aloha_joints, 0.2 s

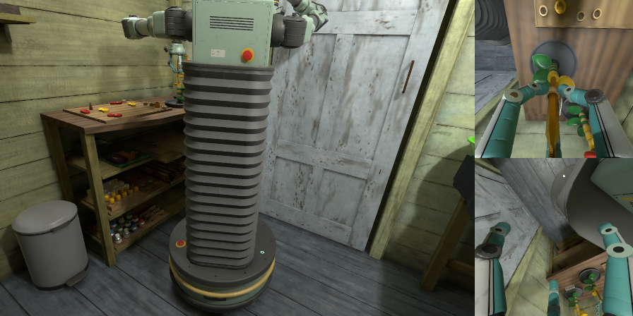R joints 103 27 -49 140 -98 138 162, 239 -138 1171, 0 0 -100, 0 100 0, 142, tips 0 -82 147, 71 41 147, -71 41 147. L joints 88 56 -79 91 -133 122 88, 517 369 1009, 0 0 -100, -9 100 0, 21, tips 0 16 146, 15 -9 146, -18 -11 146. Torso joints 385. Base. Camera -997 -95 1117, 92 5 -39, 7 -100 6
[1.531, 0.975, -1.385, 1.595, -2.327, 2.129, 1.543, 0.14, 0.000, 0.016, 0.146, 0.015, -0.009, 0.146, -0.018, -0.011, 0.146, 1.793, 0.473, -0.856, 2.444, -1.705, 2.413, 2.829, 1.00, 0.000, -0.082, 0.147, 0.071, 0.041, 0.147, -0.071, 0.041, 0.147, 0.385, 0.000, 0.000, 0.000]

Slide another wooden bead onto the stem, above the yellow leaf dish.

[1.532, 0.975, -1.386, 1.595, -2.328, 2.129, 1.543, 0.04, -0.001, 0.010, 0.143, 0.005, -0.005, 0.142, -0.006, -0.004, 0.141, 1.793, 0.472, -0.856, 2.444, -1.705, 2.413, 2.829, 1.00, 0.000, -0.082, 0.147, 0.071, 0.041, 0.147, -0.071, 0.041, 0.147, 0.385, 0.000, 0.000, -0.001]
